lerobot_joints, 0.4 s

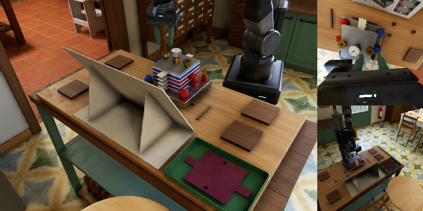R joints 38 21 78 0 81 -40, 378 -329 219, 0 0 -100, 5 -100 0, 39. Torso joints 328. Base. Camera 1228 34 645, -71 -34 -62, -39 92 -6
{"j1.pos": 37.8, "j2.pos": 20.6, "j3.pos": 78.3, "j4.pos": 0.2, "j5.pos": 81.1, "j6.pos": -40.4, "grip.pos": 35, "t1.pos": 327.6, "forward.pos": 0.0, "left.pos": 0.0, "turn_left.pos": 0.0}

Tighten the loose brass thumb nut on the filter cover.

{"j1.pos": 37.7, "j2.pos": 21.0, "j3.pos": 79.5, "j4.pos": 0.1, "j5.pos": 79.5, "j6.pos": -93.6, "grip.pos": 35, "t1.pos": 327.5, "forward.pos": -0.1, "left.pos": -0.1, "turn_left.pos": 0.0}
